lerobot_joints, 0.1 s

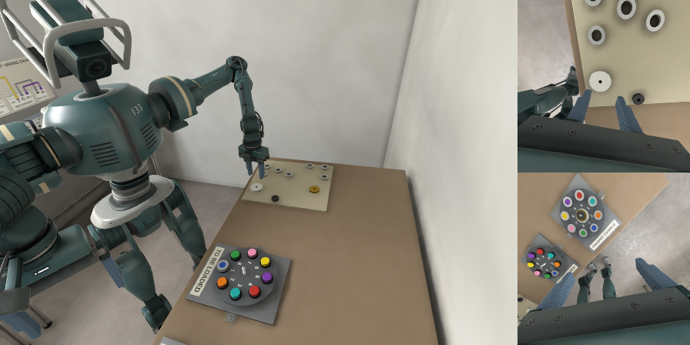R joints 105 52 -89 94 -79 102 -126, 476 -272 1165, 0 0 -100, -18 -98 0, 110. L joints 38 100 -65 137 76 -65 -42, 250 371 950, 0 -1 -100, 99 12 0, 45. Torso joints 475. Base. Camera 866 -233 1542, -58 59 -56, 75 66 -9
{"right_j1.pos": 105.4, "right_j2.pos": 51.6, "right_j3.pos": -89.1, "right_j4.pos": 93.9, "right_j5.pos": -79.2, "right_j6.pos": 102.1, "right_j7.pos": -126.3, "right_grip.pos": 100, "left_j1.pos": 38.1, "left_j2.pos": 100.5, "left_j3.pos": -65.4, "left_j4.pos": 136.8, "left_j5.pos": 75.7, "left_j6.pos": -65.5, "left_j7.pos": -42.0, "left_grip.pos": 41, "t1.pos": 474.9, "forward.pos": 0.0, "left.pos": 0.0, "turn_left.pos": 0.0}

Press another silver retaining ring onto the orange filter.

{"right_j1.pos": 105.4, "right_j2.pos": 51.5, "right_j3.pos": -89.1, "right_j4.pos": 93.8, "right_j5.pos": -79.2, "right_j6.pos": 102.2, "right_j7.pos": -126.3, "right_grip.pos": 100, "left_j1.pos": 39.4, "left_j2.pos": 109.4, "left_j3.pos": -73.2, "left_j4.pos": 133.5, "left_j5.pos": 78.6, "left_j6.pos": -56.5, "left_j7.pos": -53.3, "left_grip.pos": 41, "t1.pos": 474.6, "forward.pos": 0.0, "left.pos": 0.1, "turn_left.pos": 0.0}
